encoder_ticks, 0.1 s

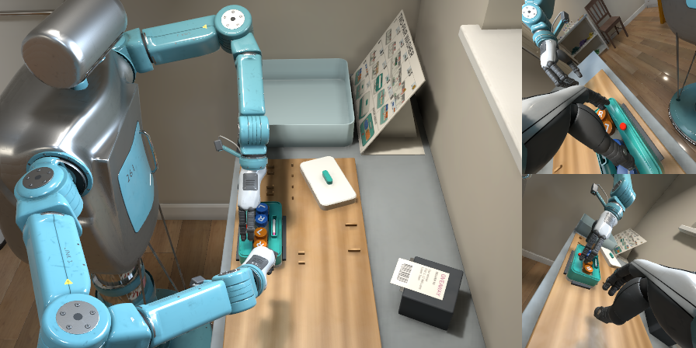R joints 102 70 -118 112 130 -29 -54, 431 -213 130, 0 25 -97, 41 88 22, 33, tips 15 23 125, 24 71 125, 6 71 125. L joints 106 18 -118 105 99 -34 -8, 390 -16 110, -4 13 -99, -2 99 13, 96, tips 15 10 124, 24 -106 124, 6 -105 125. Torso joints 307. Base. Camera 513 -891 1067, -7 73 -68, 100 5 -5
3209,2839,706,3319,3525,1714,1430,33,15,23,125,24,71,125,6,71,125,3259,2250,705,3242,3178,1657,1957,96,15,10,124,24,-106,124,6,-105,125,307,0,0,2048

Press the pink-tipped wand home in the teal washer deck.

3209,2839,706,3319,3525,1714,1431,34,15,23,125,24,71,125,6,70,125,3288,2275,669,3265,3103,1691,2089,76,15,-5,125,24,-95,125,6,-93,125,307,0,0,2048
